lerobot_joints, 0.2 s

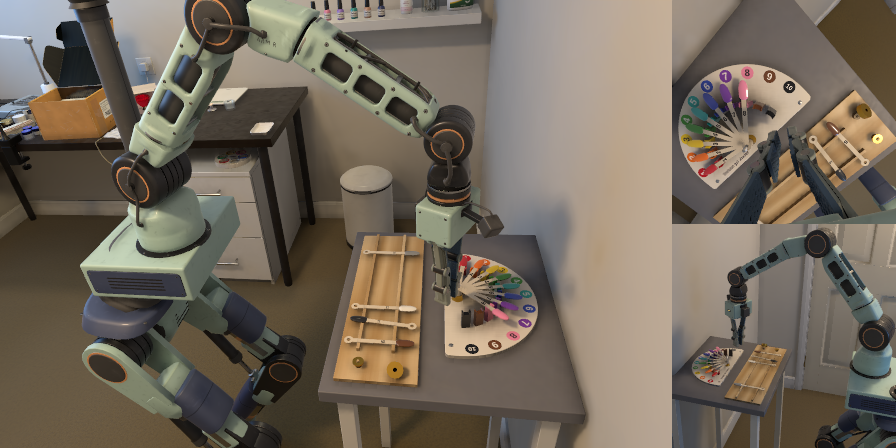R joints 14 36 6 89 -4 55 22, 570 -92 90, 1 0 -100, -49 -87 0, 14. Torso joints 294. Base. Camera 549 -745 648, -20 82 -54, 98 17 -10
{"j1.pos": 13.6, "j2.pos": 35.9, "j3.pos": 5.5, "j4.pos": 89.0, "j5.pos": -3.9, "j6.pos": 54.9, "j7.pos": 22.5, "grip.pos": 10, "t1.pos": 293.8, "forward.pos": 0.0, "left.pos": 0.0, "turn_left.pos": 0.0}

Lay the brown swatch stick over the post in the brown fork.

{"j1.pos": 19.6, "j2.pos": 30.6, "j3.pos": 8.1, "j4.pos": 98.3, "j5.pos": -5.4, "j6.pos": 51.5, "j7.pos": 7.5, "grip.pos": 10, "t1.pos": 293.8, "forward.pos": -0.1, "left.pos": 0.0, "turn_left.pos": 0.0}
